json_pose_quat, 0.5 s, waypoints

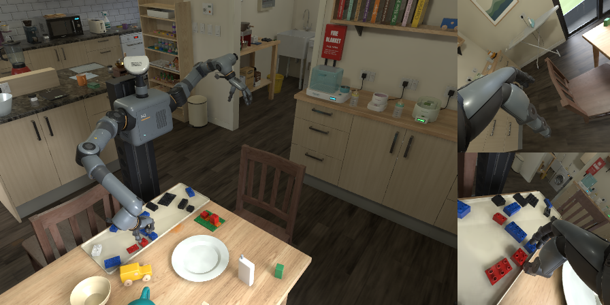R 526 -422 65, 0 1 -100, -29 96 1, 43, tips 16 17 123, 26 77 125, 6 76 124, -13 40 66. L 432 378 432, 1 0 -100, -97 -26 -1, 96, tips 17 13 122, 29 -106 123, 6 -107 125, -18 -107 121. Base. Camera 1450 -943 1106, -54 66 -52, 77 64 0
{"right": {"position": [0.526, -0.422, 0.065], "rotation": [0.000, 0.145, -0.989, -0.004], "gripper": 0.043, "thumb": [0.016, 0.017, 0.123], "index": [0.026, 0.077, 0.125], "middle": [0.006, 0.076, 0.124], "ring": [-0.013, 0.040, 0.066]}, "left": {"position": [0.432, 0.378, 0.432], "rotation": [0.004, -0.792, 0.610, -0.003], "gripper": 0.096, "thumb": [0.017, 0.013, 0.122], "index": [0.029, -0.106, 0.123], "middle": [0.006, -0.107, 0.125], "ring": [-0.018, -0.107, 0.121]}, "base": [0.000, 0.000, 0.000]}

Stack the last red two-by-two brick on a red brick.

{"right": {"position": [0.520, -0.419, 0.065], "rotation": [0.000, 0.452, -0.892, -0.002], "gripper": 0.044, "thumb": [0.016, 0.016, 0.123], "index": [0.027, 0.077, 0.125]}, "left": {"rotation": [0.001, -0.792, 0.610, -0.001]}}
